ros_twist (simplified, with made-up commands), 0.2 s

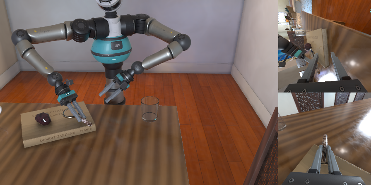R 383 -295 933, 72 31 -62, 40 -92 0, 15. L 262 -144 946, -2 -82 -58, 1 58 -82, 43. Camera 1432 -488 1611, -80 37 -47, 42 91 0

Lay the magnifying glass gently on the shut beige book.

right_twist: {linear: {x: -0.127, y: -0.027, z: -0.007}, angular: {x: 0.03, y: -0.05, z: 0.46}}
right_gripper: {position: 0.000}
left_twist: {linear: {x: 0.000, y: 0.000, z: 0.000}, angular: {x: 0.00, y: 0.00, z: 0.00}}
left_gripper: {position: 0.043}
